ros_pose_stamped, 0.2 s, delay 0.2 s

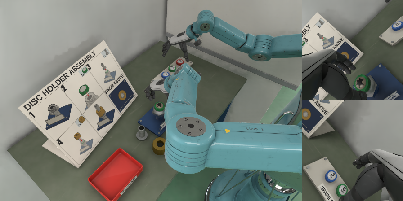R 643 -105 982, 0 0 -100, 98 22 0, 96, tips 15 -12 123, 21 106 124, 4 106 125. L 544 165 969, 0 0 -100, -100 2 0, 57, tips 15 -11 124, 21 -83 125, 4 -83 125. Camera 232 637 1607, 40 -53 -75, -80 -60 0
right_pose: {position: {x: 0.6426, y: -0.1055, z: 0.9817}, orientation: {x: -0.624, y: -0.781, z: -0.001, w: 0.000}}
right_gripper: {position: 0.0960}
right_thumb: {thumb_x: 0.0150, thumb_y: -0.0120, thumb_z: 0.1231}
right_index: {index_x: 0.0212, index_y: 0.1056, index_z: 0.1242}
right_middle: {middle_x: 0.0040, middle_y: 0.1063, middle_z: 0.1253}
left_pose: {position: {x: 0.5442, y: 0.1653, z: 0.9690}, orientation: {x: -0.701, y: 0.713, z: 0.001, w: 0.001}}
left_gripper: {position: 0.0568}
left_thumb: {thumb_x: 0.0151, thumb_y: -0.0109, thumb_z: 0.1243}
left_index: {index_x: 0.0214, index_y: -0.0828, index_z: 0.1253}
left_middle: {middle_x: 0.0037, middle_y: -0.0827, middle_z: 0.1251}

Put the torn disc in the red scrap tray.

right_pose: {position: {x: 0.6429, y: -0.1054, z: 0.9816}, orientation: {x: -0.624, y: -0.781, z: -0.001, w: 0.000}}
left_pose: {position: {x: 0.5445, y: 0.1654, z: 0.9466}, orientation: {x: -0.702, y: 0.713, z: 0.001, w: 0.001}}
left_gripper: {position: 0.0430}
left_thumb: {thumb_x: 0.0150, thumb_y: -0.0183, thumb_z: 0.1243}
left_index: {index_x: 0.0215, index_y: -0.0771, index_z: 0.1253}
left_middle: {middle_x: 0.0038, middle_y: -0.0790, middle_z: 0.1251}
